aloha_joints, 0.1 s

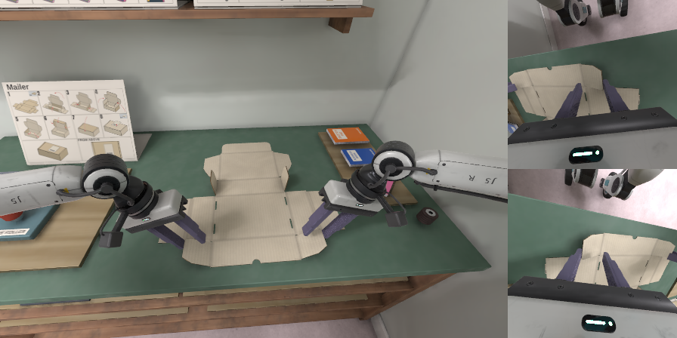R joints 84 57 -101 110 -84 61 -133, 416 -179 53, -1 34 -94, -4 94 34, 52. L joints 81 55 -98 115 -91 61 -120, 402 150 53, 2 -34 -94, -4 94 -34, 52. Torso joints 369. Base. Camera 151 -3 542, 72 -3 -69, -3 -100 0
[1.419, 0.965, -1.714, 2.007, -1.593, 1.058, -2.088, 0.40, 1.473, 0.995, -1.766, 1.917, -1.474, 1.065, -2.327, 0.40, 0.369, 0.000, 0.000, 0.000]

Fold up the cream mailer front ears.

[1.432, 0.953, -1.689, 2.016, -1.558, 1.056, -2.078, 0.39, 1.502, 0.986, -1.763, 1.933, -1.436, 1.054, -2.318, 0.39, 0.366, 0.000, 0.000, 0.000]
